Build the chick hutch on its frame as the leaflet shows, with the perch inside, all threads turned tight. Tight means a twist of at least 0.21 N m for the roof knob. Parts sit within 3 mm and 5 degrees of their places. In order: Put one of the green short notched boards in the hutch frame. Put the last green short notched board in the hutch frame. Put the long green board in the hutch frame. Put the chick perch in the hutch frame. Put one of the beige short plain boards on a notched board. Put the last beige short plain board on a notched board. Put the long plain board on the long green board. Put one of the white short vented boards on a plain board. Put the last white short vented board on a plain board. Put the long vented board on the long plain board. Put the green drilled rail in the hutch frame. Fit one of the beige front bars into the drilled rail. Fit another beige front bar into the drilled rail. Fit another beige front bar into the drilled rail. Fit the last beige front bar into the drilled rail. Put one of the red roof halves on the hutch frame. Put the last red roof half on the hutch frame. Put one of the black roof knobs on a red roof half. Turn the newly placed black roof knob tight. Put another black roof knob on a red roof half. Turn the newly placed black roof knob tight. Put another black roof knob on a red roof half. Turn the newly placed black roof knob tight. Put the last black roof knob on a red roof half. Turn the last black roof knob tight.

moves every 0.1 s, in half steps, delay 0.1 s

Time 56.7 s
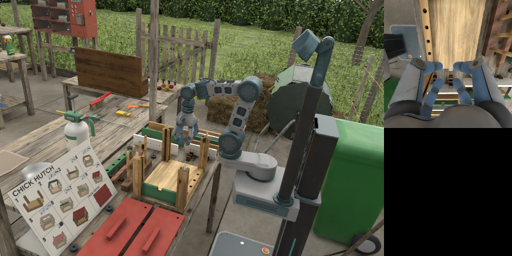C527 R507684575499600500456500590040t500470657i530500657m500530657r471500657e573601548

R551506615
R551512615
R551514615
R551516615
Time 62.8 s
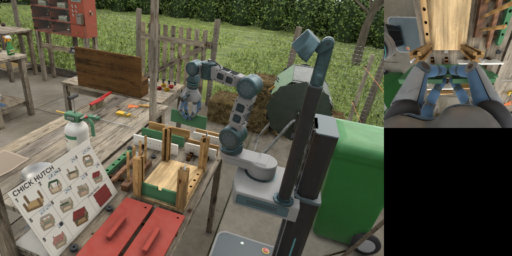C527 R508661592497600501456498590015t500483655i517500656m500517656r483500656e573601555

R495540494
R501524497
hold
hold
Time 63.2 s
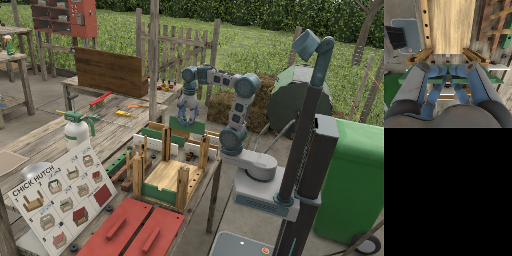C527 R507668590499600500456500590015t500483655i517500656m500517656r483500656e570601556

hold
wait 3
R501500502
R499504503500502500500
R499508503
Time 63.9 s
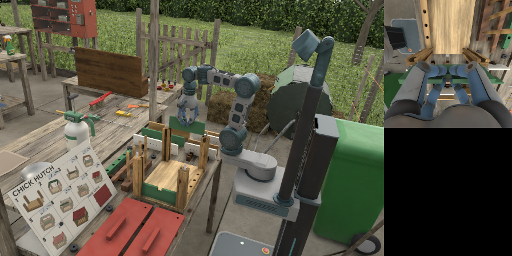C527 R507668590499600500456500590015t500483655i517500656m500517656r483500656e571601556

R498510501
R500510500
R500510500
R500510500
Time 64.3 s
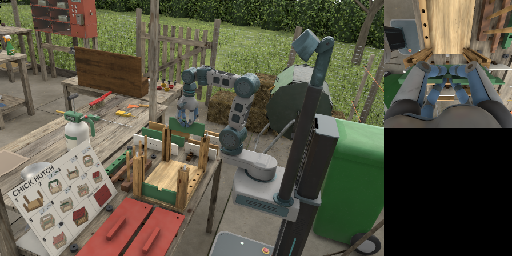C527 R506670590499600500457500590015t500483655i517500656m500517656r483500656e570601556

R500510500
R500506500
hold
hold
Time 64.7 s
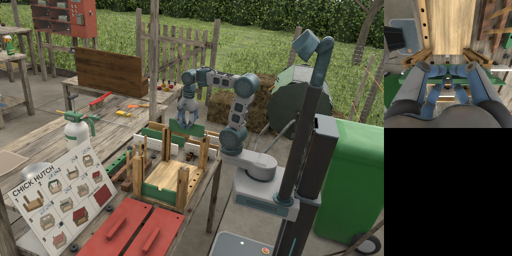C527 R506672590499600500457500590015t500483655i517500656m500517656r483500656e570601556

R500520500
R500544500t500519489m500465475
R500566500
R500576500
